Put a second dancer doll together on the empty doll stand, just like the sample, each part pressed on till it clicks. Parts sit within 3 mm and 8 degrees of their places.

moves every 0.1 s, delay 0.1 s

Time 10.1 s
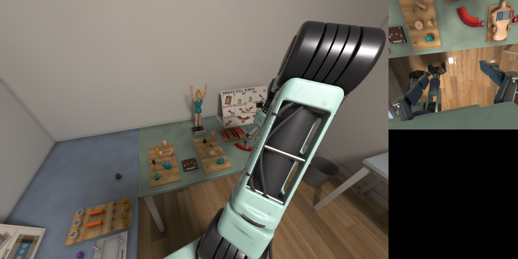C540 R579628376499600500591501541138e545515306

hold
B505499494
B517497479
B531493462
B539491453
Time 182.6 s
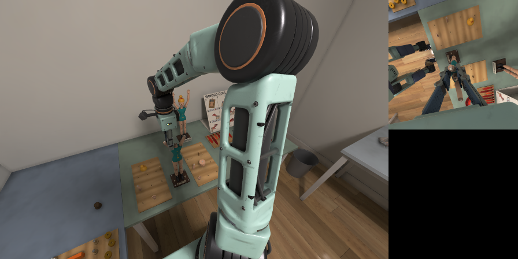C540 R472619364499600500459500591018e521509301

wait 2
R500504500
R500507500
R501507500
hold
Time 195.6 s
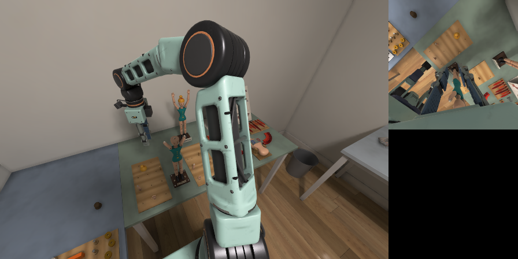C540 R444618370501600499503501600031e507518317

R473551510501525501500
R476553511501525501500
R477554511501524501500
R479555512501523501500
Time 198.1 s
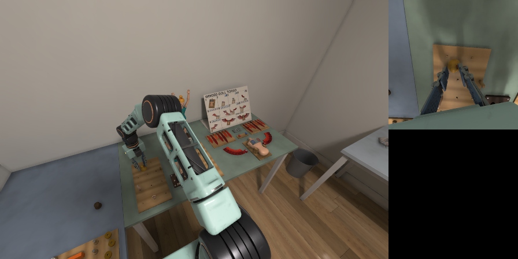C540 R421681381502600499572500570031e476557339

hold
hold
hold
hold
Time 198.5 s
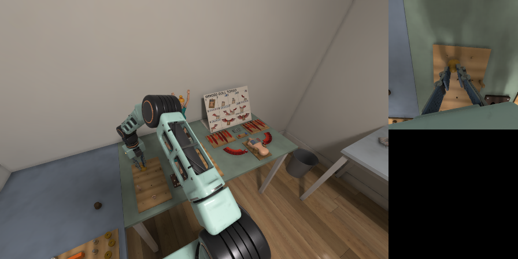C540 R421681381502600499572500570020e476557339

hold
R500493500
R500485500500501500500
R504472499500503500500
R509461498499506500500
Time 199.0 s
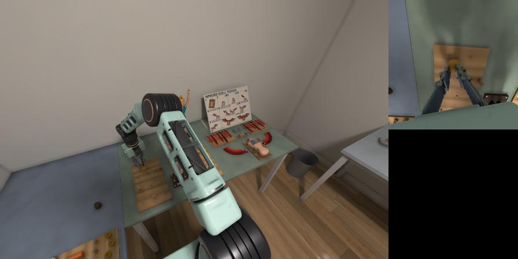C540 R421678381501600499572500569020e477555339

R516451497499514500500
R522447495499522500500
R527448493499527499500
R530450493499530499500
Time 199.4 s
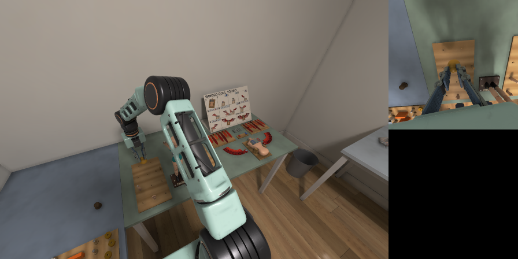C540 R428658379500600499585500553020e484540332

R530453493499532499500e522466476
R530454493499533499500e521470475
R530455493499534499500
R530455493499535499500
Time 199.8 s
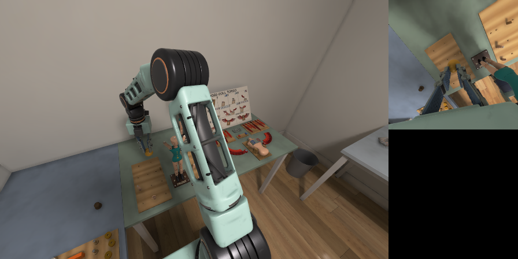C540 R441637376500600498600500508020e494524321

R530455493499535499500
R530455494499534499500
R531455493500533499500
R533454493500534499500
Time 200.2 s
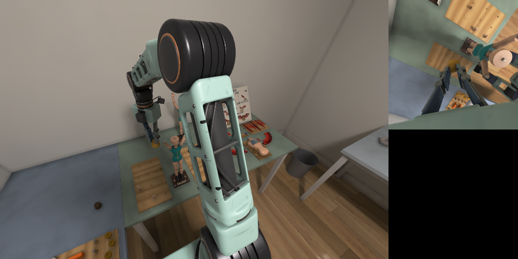C540 R454617373500600498590499457020e501514308

R533455493499532500500
R533455493499529500500
R531459493499524499500
R527466494499519499500
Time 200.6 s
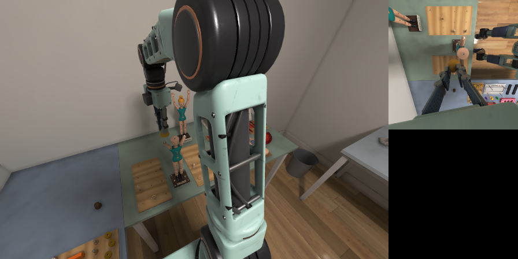C540 R468596370498600498560499420020e508507294

R520476497499513499500
R512486498499507499500
R506494499
R502498500500501500500
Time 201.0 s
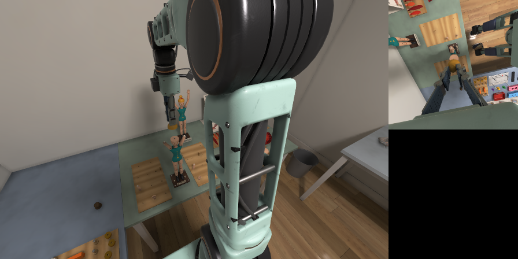C540 R477585368499600498542498409020e511505288

hold
hold
hold
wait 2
R499508500
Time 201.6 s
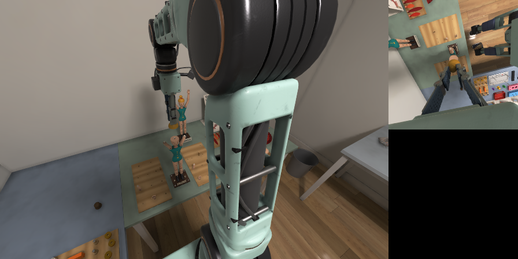C540 R478585368499600498541498409020e512505288

R498517500500500499500
R499526500
R499530500
R500526500
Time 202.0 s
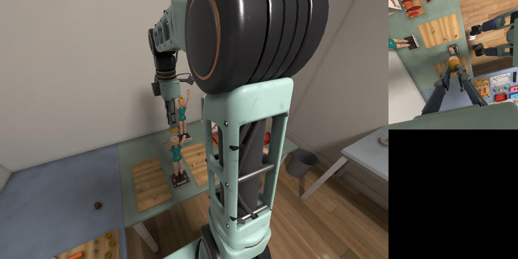C540 R477591368500600497541498409020e511506289

R500519500
R500515500
R500511500
R500506499
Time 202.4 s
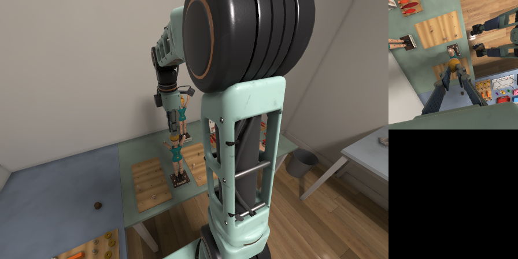C540 R477601368500600497541498409020e510506291

R500502500
hold
hold
hold
R500504500
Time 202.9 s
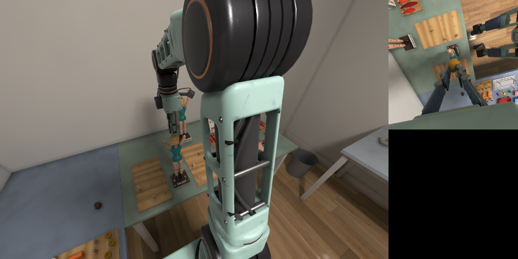C540 R477602368500600498541498409020e510506292

R500507500
hold
hold
R500501500
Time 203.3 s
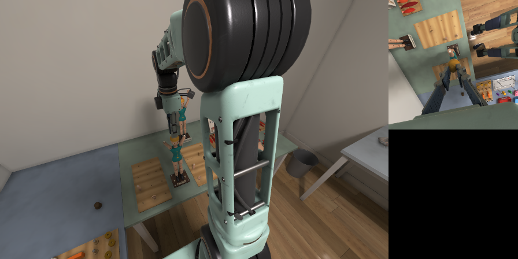C540 R477603368500600498541498409020e510506292

R500497500
hold
hold
hold
R500497500500500500510
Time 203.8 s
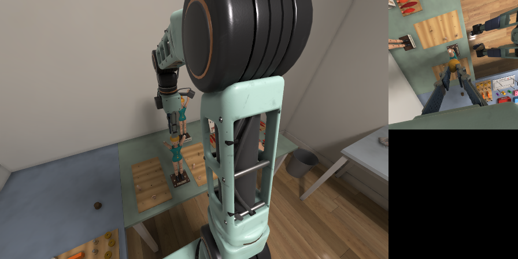C540 R477602368500600497541498409020e510506291

hold
hold
hold
hold
